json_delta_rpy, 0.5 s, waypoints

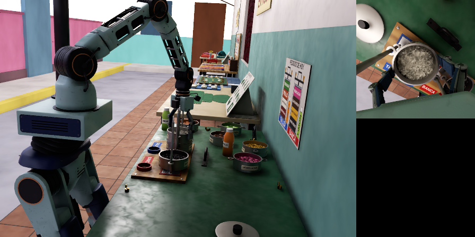R 334 442 96, -1 0 -100, 77 -63 0, 122. Base. Camera 492 -1027 548, -11 96 -25, 99 13 5

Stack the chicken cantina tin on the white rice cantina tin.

{"arm": {"position": {"x": 0.0, "y": 0.0, "z": -1.0}, "grip": 1.00}}
